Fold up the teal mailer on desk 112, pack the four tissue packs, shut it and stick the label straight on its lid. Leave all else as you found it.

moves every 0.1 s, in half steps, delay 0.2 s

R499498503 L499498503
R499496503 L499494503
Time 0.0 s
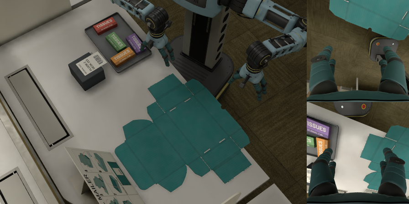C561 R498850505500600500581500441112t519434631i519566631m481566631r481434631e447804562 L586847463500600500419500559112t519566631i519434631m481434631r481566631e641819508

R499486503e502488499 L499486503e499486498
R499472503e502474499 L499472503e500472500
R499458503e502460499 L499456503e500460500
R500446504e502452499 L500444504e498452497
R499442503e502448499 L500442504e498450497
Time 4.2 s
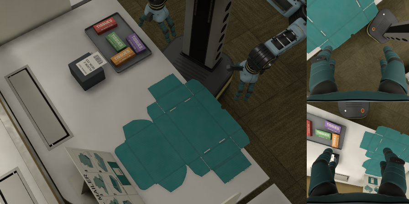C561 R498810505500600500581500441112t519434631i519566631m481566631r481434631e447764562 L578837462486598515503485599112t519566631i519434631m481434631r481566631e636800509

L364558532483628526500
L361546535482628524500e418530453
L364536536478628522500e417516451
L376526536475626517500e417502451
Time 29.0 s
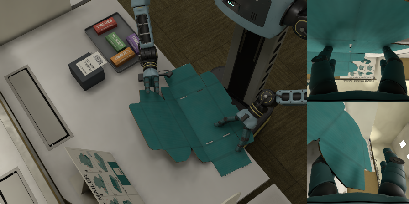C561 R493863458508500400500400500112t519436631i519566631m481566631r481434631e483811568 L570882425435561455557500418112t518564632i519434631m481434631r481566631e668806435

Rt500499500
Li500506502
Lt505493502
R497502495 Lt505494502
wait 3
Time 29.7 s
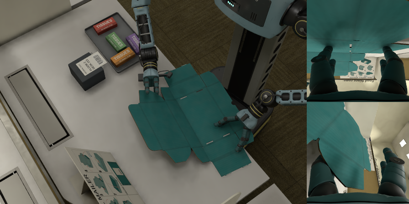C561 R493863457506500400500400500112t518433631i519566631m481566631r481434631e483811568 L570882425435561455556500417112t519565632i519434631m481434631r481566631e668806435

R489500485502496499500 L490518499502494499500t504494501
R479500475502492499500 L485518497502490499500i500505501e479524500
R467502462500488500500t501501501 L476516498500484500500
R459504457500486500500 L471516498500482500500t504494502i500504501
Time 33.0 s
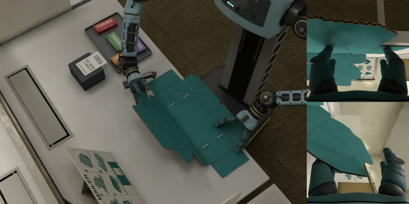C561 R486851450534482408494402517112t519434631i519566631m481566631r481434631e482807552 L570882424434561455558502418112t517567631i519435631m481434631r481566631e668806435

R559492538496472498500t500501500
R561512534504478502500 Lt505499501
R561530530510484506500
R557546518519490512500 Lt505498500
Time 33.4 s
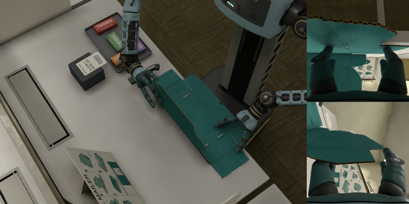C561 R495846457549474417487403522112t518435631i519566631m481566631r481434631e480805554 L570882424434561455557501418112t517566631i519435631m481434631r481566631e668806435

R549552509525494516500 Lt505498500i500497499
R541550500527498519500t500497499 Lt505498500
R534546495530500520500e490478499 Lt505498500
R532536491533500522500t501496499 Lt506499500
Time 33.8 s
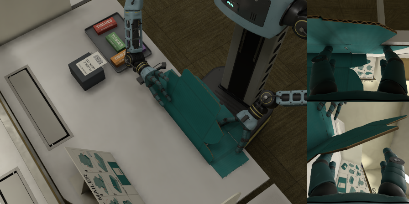C561 R506854460557487419493401511112t518437632i519566631m481566631r481434631e480805556 L570882424434560455557501418112t518566631i519434631m481434631r481566631e668806435

R533526488536500523500t501495499
R532520487534498524500
R530516488531498522500t501494498
R524516489526500517500
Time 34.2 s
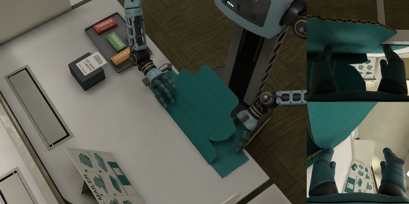C561 R511860459557511418506401491112t518436632i519566631m481566631r481434631e478800556 L570882424434560455557500418112t518566631i519434631m481434631r481566631e668806435

R523516492519500512500t502492496
R518516495513500506500t503490495
R516516496508500502500t503487495 Lt505498501i500497498
R514512497t504484494
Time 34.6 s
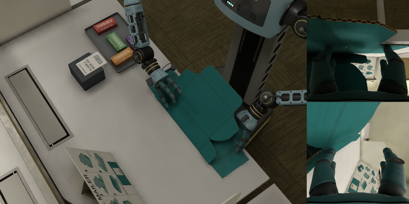C561 R514863458554528421517404477108t516441634i519566631m481566631r481434631e476794555 L570882424434560455556500417112t519566631i519434632m481434631r481566631e668805435

Rt504483493
Rt504481492
Rt505480492
R512512500t505478491
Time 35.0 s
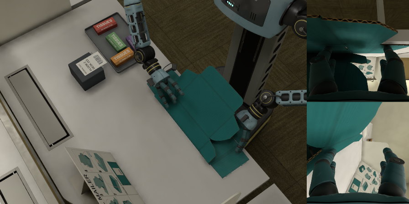C561 R515863457554532422519405475107t516442634i519566631m481566631r481434631e476793554 L570882424434560455557500418112t519567631i519434631m481434631r481566631e668806435

Rt506477490
Rt506477489
Rt506477489
R507510500t503490495i500495500m500494501r500505500 Lt502493500i500506500m500506500r500494500
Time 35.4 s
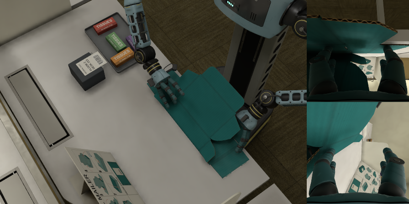C561 R515863457554531422519405475110t517439633i519566631m481566631r481434631e476793554 L570882424434560455557500418112t519566631i519434630m481434631r481566631e668806435

R496498498496500493500t502497497m500494500 Lt500488500i500513501m500512500r500488500
R483482494492500491500t501499498 Lt500487500i500514501m500512500
R464468489488500486500t501501499i500496500m500496500r500504500 Lt501484501i500517502m500511499r500490499
R447464484486502487500i500496501m500496501r500504501 Lt502483502i500518503m500511500r500490500
R435472482487502489500t500510502i500484503m500484503r500516503 Lt502482502i500519503m500511500r500489500
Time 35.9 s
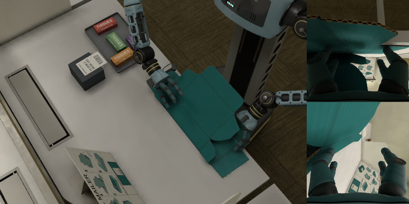C561 R514862457555529422518404477105t518440632i519561632m481561631r481438631e476793554 L570882424434561455557501418112t517564629i519435629m481444631r481556632e668806435

R427482482489500493500t500518502i500471502m500471502r500529502 Lt502482502i500520503m500512500r500488500
R423496486493500495500t500518502i500471501m500471501r500529501 Lt502483502m500512500r500489500
R418506498t500492498i500511497m500512497r500489497 Lt502483502i500519503m500512500r500489500
R407510523504502502500i500522497m500522497 Li500519503m500505500r500490500
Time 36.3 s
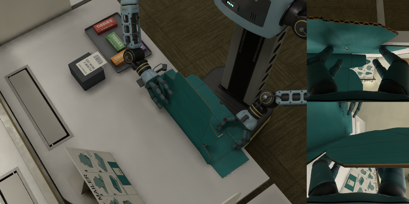C561 R503857454556520420511402484081t518450633i519547634m481547634r481453634e476793553 L570882424435561455557501418101t517555629i519438628m481457631r481545631e668806435

R398510551514504508500e492488530 Lt502485501i500519503m500505500r500495500
R400504580525516516500e484464581 Lt502486501i500514503r500496500
R419498599535528521500e484448622 Lt502486501i500507503
R452492610547532526500e493428640 L500512500t502486501
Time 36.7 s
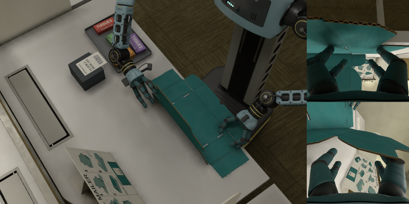C561 R490858456556520419511402484091t518444632i519552633m481552632r481448633e476793553 L570882424435561455557500418095t516550630i519439628m481466631r481534631e668806435

R488492608556528530500e503416627 L500506500
R523496588554516527500e508418583 L498496501t502487501i500507503e499504503
R546500568546504524500e507426540 L500484500t502495500i500513503m500507499r500493499e501490495
R561506558541496520500e505444518 L499474503t501487499i500528503m500522494r500478494
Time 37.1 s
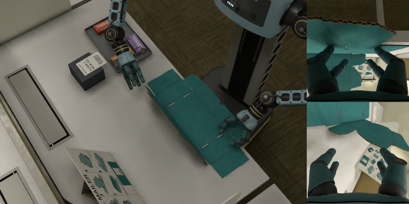C561 R477858476537549421520413455100t518442631i519558631m481558631r481442631e474782574 L570882424435561455557500418090t517545631i519439629m481468631r481532631e668806435

R574512545543490519500e502462499 L504472516504500495500t500478495i500544496m500535486r500465486
R592520528544486521500e495468466 L511482540509500488500t500473493i500545491m500533485r500467485
R583520512539488519500e491476448 L513492548510500485500t500502501i500495498m500482504r500518504
R552512503e493482456 L509500532507500489500i500490501m500476507r500524507
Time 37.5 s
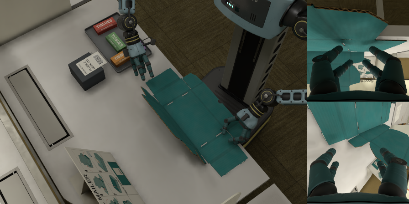C561 R486860487529573438530431434100t518442631i519558631m481558631r481442631e476771581 L570879424435562455557501418048t518529630i519465633m481487627r481513627e668803434

Re497492479 Li500486503m500477507r500523507
Li500496501m500488502r500512502
hold
hold
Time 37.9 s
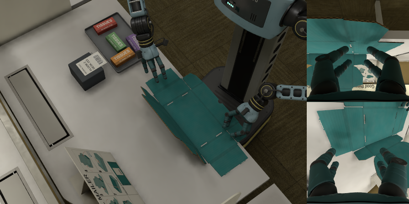C561 R496863489525584452539446425100t518442631i519558631m481558631r481442631e475768574 L572878430440568458557500418040t518528631i519472630m481477630r481523630e668803433

hold
R515502503506498503500e499498489 L500498509502500496500
R530506504511496507500e498496471 L502498520505500493500
R538512490517494509500e495498450 L505498534506500487500
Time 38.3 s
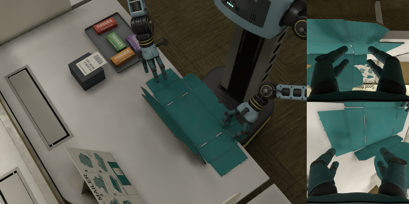C561 R496863489525584453539446425100t518442631i519558631m481558631r481442631e475768574 L572878430440569459557500418045t518530631i519470631m481469631r481531631e668803433

R539518471518494511500e494514432 L512498541510500485500
R541520456518494511500e492562449 L513500548512500484500
R542520448516494512500e498622476 L514500549512500481500e497508499
R539520448517496513500e511666487 L516500556514500480500e490512499
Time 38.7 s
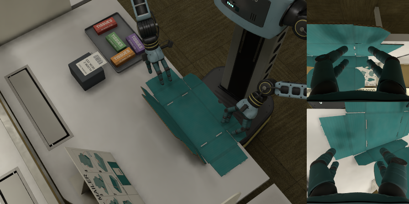C561 R501865487522589461544455422100t518442631i519558631m481558631r481442631e474768567 L573878435445574461557500418045t518530631i519470631m481469631r481531631e668803433

R532522447520498514500e528670472 L521500562515500478500
R535526443521498516500e542650444 L524504562515500478500
R545530430525496516500e557624406 L531516567519500473500
R560534415529494518500e573600371 L536526571521500472500
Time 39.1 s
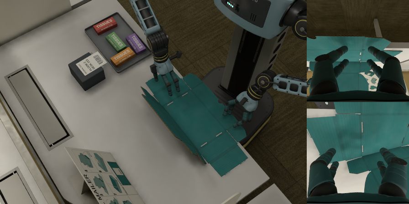C561 R508868479517594471549466420100t518442631i519558631m481558631r481442631e475791561 L575878443452581467557500418045t518530631i519470631m481469631r481531631e666805433

R568538406532494521500e587568346 L529524555517500477500
R571538407532492523500 L518514531
R552526434522494518500
R529512465510496510500
